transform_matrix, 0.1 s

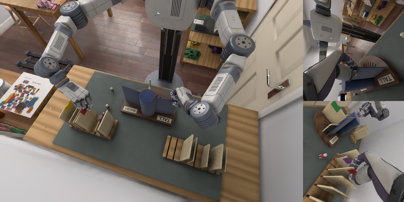R 718 -259 1044, 38 7 -92, 0 100 7, 16, tips 15 31 124, 24 62 125, 6 62 125, -10 40 66, -21 39 60. L 589 139 1064, -3 -54 -84, 99 8 -9, 0, tips 15 -38 124, 23 -53 126, 6 -53 125, -10 -43 56, -22 -42 51. Base. Camera 910 128 1678, -43 -13 -89, -27 96 -1
right matrix: -0.925 0.004 0.379 0.718 0.031 0.997 0.066 -0.259 -0.378 0.072 -0.923 1.044; gripper: 0.016; thumb: 0.015 0.031 0.124; index: 0.024 0.062 0.125; middle: 0.006 0.062 0.125; ring: -0.010 0.040 0.066; little: -0.021 0.039 0.060
left matrix: -0.118 0.993 -0.030 0.589 0.837 0.083 -0.541 0.139 -0.534 -0.088 -0.841 1.064; gripper: 0.000; thumb: 0.015 -0.038 0.124; index: 0.023 -0.053 0.126; middle: 0.006 -0.053 0.125; ring: -0.010 -0.043 0.056; little: -0.022 -0.042 0.051
base: 0.000 0.000 0.000

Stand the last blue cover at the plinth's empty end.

right matrix: -0.925 0.004 0.379 0.718 0.031 0.997 0.065 -0.259 -0.378 0.072 -0.923 1.044; gripper: 0.008; thumb: 0.015 0.035 0.124; index: 0.024 0.058 0.125; middle: 0.006 0.058 0.125
left matrix: -0.118 0.993 -0.029 0.589 0.837 0.083 -0.541 0.140 -0.534 -0.088 -0.841 1.064; thumb: 0.016 -0.043 0.123; index: 0.022 -0.049 0.125; middle: 0.006 -0.051 0.124; little: -0.021 -0.042 0.051
